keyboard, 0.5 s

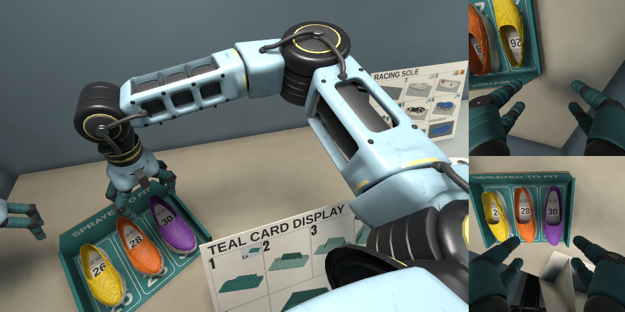R -184 417 262, 0 100 0, 75 0 67, 74, tips 19 -45 131, 19 45 131, -19 45 131, -19 -45 131. L -459 470 190, 0 100 0, -82 0 -57, 68, tips 19 42 130, 19 -42 131, -19 -42 131, -19 42 131. Base. Head -33 48. Camera 651, 0 74 67, 100 0 0

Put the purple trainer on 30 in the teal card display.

esc
